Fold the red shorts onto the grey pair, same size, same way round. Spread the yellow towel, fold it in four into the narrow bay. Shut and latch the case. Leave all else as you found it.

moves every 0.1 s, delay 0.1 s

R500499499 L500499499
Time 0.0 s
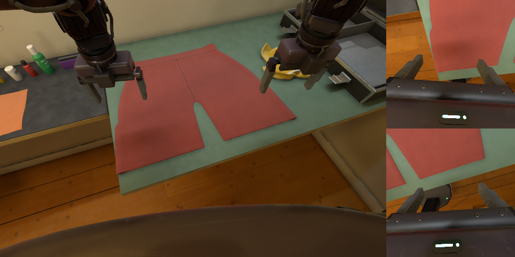C558 R559590338500600500599500511110e604503280 L452597335500600500599500511110e400511284 E494559

E490496
E466486
E433473
E403462
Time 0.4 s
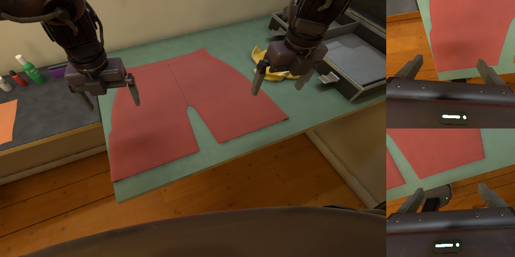C556 R550591342500600500598500519110e600503288 L444597330500600499598500519110e397512275 E489557

E385455
E385455
L500500498 E403462
E435474
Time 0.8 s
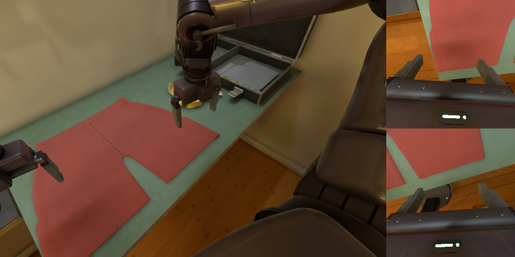C547 R502593351500600500582500557110e569506322 L409600297500600499582500557110e389514227 E465547

hold
hold
hold
hold
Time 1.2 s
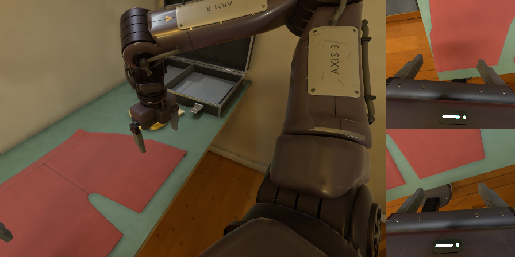C541 R475595348500600500567500574110e548508334 L397602274500600499567500574110e393516201 E452542

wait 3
E488500
E462500
E428500
E401500
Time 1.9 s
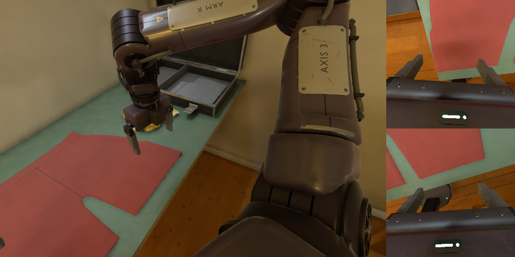C541 R469595346500600500563500578110e542508336 L395602268500600499563500578110e395516195 E449542

E389500
E396500
E421500
E454500
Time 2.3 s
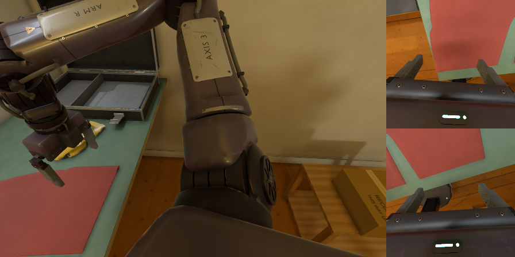C541 R427595326500600500528500596110e498508345 L389602225500600499529500596110e416516158 E426542

hold
hold
hold
hold
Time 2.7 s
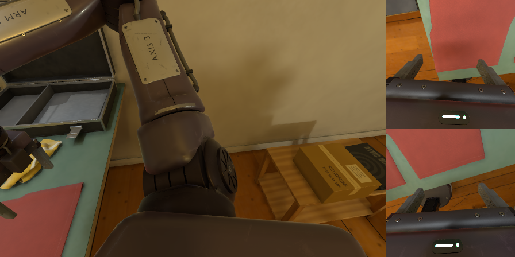C541 R409595308500600500507500600110e474508342 L392602202500600500507500600110e434516142 E414542

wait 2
E505501
E523504
E551508
E584513
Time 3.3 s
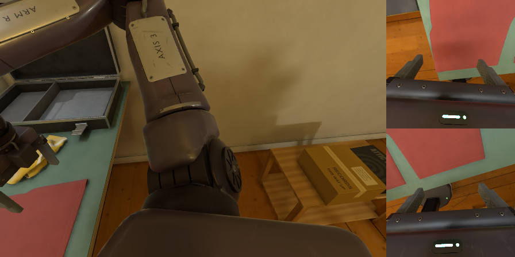C542 R413595313500600500512500599110e480507343 L391602208500600500513500599110e429516146 E417542

E613517
E634520
E642521
E639521
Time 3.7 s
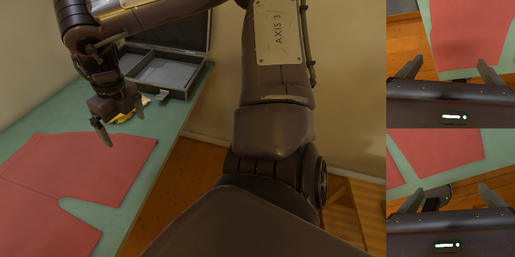C546 R462594345500600500558500581110e536506340 L393600263500600499558500581110e397515191 E446547

E624519
E598515
E564510
hold
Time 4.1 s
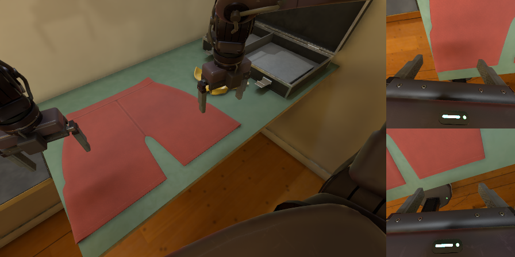C551 R524592350500600500591500541110e585505308 L423599313500600499591500541110e390513248 E476551

hold
hold
hold
hold
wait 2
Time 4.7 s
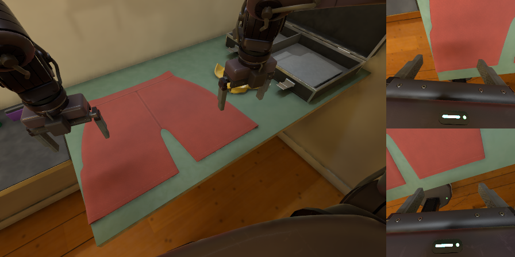C551 R533592348500600500594500534110e590504302 L429599319500600499594500534110e392513257 E480552

B500498503
B501494511
B503487522
B504481533
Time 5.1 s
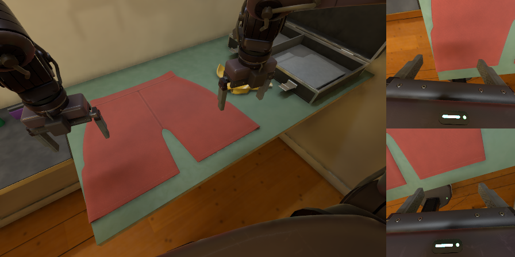C551 R533592348500600500594500534110e591504301 L429599319500600500594500534110e392513258 E480552

B505475542
B507470551
B508466559
R500500499 B509462565
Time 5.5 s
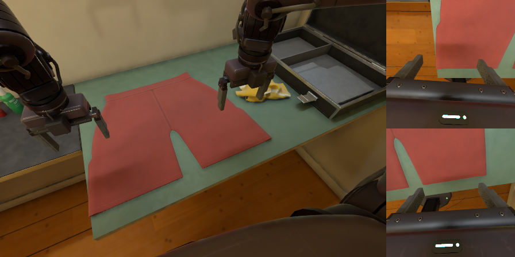C551 R533592348500600500594500534110e590504299 L429599319500600499594500534110e391513259 E480552

B510459570
B510457574
B510456576
B511456576
